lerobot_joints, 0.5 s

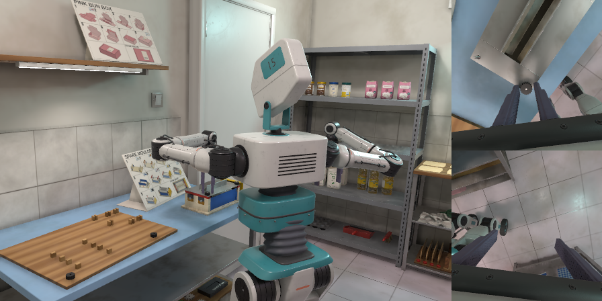R joints -58 68 83 135 98 -115 25, 220 -439 172, 0 0 -100, 0 -100 0, 128. L joints 90 25 -87 92 -90 93 -136, 473 83 116, 0 0 -100, -40 -92 0, 32. Torso joints 382. Base. Camera -1027 819 635, 86 -47 -19, -48 -88 3
{"right_j1.pos": -57.8, "right_j2.pos": 67.6, "right_j3.pos": 83.3, "right_j4.pos": 134.8, "right_j5.pos": 98.4, "right_j6.pos": -115.0, "right_j7.pos": 25.1, "right_grip.pos": 100, "left_j1.pos": 90.4, "left_j2.pos": 24.7, "left_j3.pos": -87.4, "left_j4.pos": 92.2, "left_j5.pos": -89.6, "left_j6.pos": 92.6, "left_j7.pos": -135.7, "left_grip.pos": 25, "t1.pos": 382.4, "forward.pos": 0.0, "left.pos": 0.0, "turn_left.pos": 0.0}

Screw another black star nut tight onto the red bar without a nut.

{"right_j1.pos": -59.4, "right_j2.pos": 68.1, "right_j3.pos": 85.5, "right_j4.pos": 134.6, "right_j5.pos": 99.4, "right_j6.pos": -115.0, "right_j7.pos": 25.3, "right_grip.pos": 100, "left_j1.pos": 92.0, "left_j2.pos": 24.7, "left_j3.pos": -88.7, "left_j4.pos": 92.0, "left_j5.pos": -88.0, "left_j6.pos": 91.9, "left_j7.pos": -72.1, "left_grip.pos": 25, "t1.pos": 377.9, "forward.pos": 0.3, "left.pos": -0.1, "turn_left.pos": 0.0}
